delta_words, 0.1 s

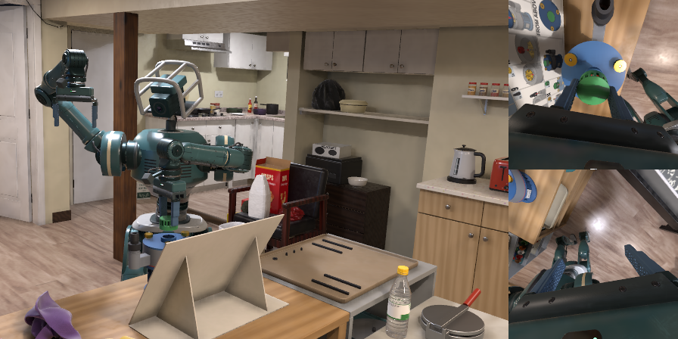R -584 185 1695, 0 100 0, -100 0 -8, 110. L -230 428 1456, 0 100 -1, -65 1 76, 53. Base. Camera 652, 1 18 98, 100 -5 0

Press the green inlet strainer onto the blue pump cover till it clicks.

L right 1 down 12 tipaway 0 close 11 B500500500
